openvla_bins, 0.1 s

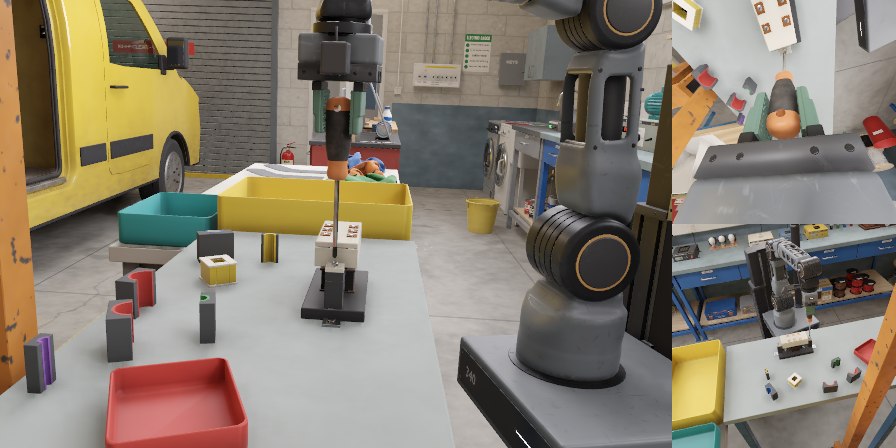R 4 -124 733, -4 97 22, 98 7 -17, 31. Base. Camera 298, 4 -97 -22

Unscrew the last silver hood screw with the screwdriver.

128 132 129 128 123 127 0 128 128 128
